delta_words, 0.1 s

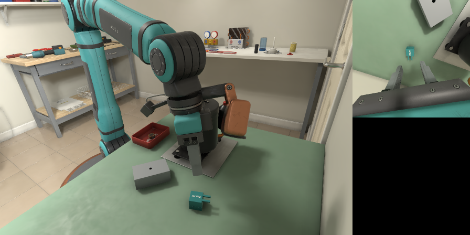R 24 290 340, 12 98 -15, 5 15 99, 46. Camera 407, -3 46 89, 100 7 0

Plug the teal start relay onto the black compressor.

R left 4 down 53 near 14 tipaway 8 cw 10 tipleft 5
